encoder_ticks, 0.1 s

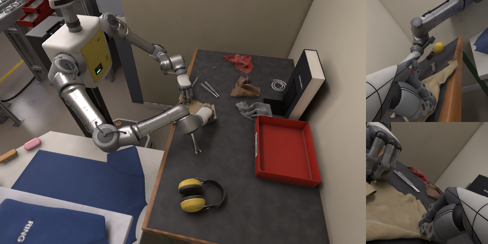R joints 55 50 -50 86 104 -38 -38, 753 -140 936, 19 37 -91, 41 82 41, 0, tips 19 51 132, 25 58 137, 6 52 135, -11 51 132. L joints 37 29 -42 116 43 -54 9, 614 -32 936, 22 -35 -91, -47 78 -41, 0, tips 19 -50 133, 26 -57 136, 6 -53 136, -11 -51 132. Torso joints 716. Base. Camera 789 -873 1820, -14 61 -78, 98 21 -1
2679,2613,1475,3023,3234,1611,1621,0,19,51,132,25,58,137,6,52,135,-11,51,132,2469,2376,1574,3363,2536,1435,2150,0,19,-50,133,26,-57,136,6,-53,136,-11,-51,132,716,0,0,2048

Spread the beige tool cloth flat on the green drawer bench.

2678,2612,1474,3019,3233,1607,1620,0,20,65,126,22,41,130,6,47,132,-11,51,132,2471,2376,1573,3362,2539,1431,2151,0,19,-62,128,22,-45,132,6,-47,133,-11,-51,132,715,0,0,2048
